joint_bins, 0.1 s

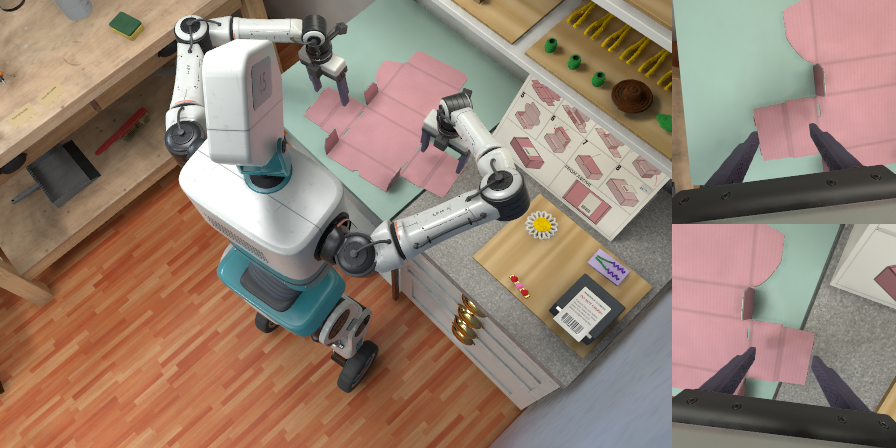R joints 110 39 -122 99 -75 65 -127, 477 -189 64, 1 7 -100, -1 -100 -7, 100. L joints 90 43 -96 97 -88 81 -127, 483 189 65, 0 -7 -100, -2 -100 7, 90. Torso joints 399. Base. Camera -258 -545 1530, 26 30 -92, 58 -81 -10

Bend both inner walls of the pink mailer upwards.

124 128 125 131 121 124 132 199 124 128 125 130 123 126 130 198 128 128 128 128
